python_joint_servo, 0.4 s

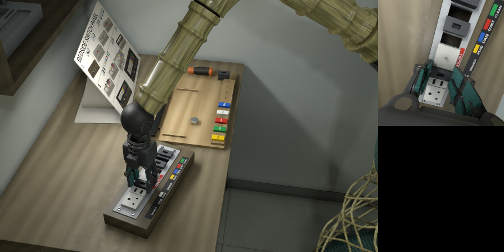R joints 128 16 13 89 -29 -43 -28, 837 -263 857, 1 0 -100, -71 71 0, 46. Torso joints 584. Base. Camera 1052 649 1868, -28 -70 -65, -93 36 0
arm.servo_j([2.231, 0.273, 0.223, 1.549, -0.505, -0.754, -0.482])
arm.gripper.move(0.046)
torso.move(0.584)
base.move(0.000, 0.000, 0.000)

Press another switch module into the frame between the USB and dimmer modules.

arm.servo_j([2.229, 0.274, 0.223, 1.549, -0.505, -0.758, -0.483])
arm.gripper.move(0.058)
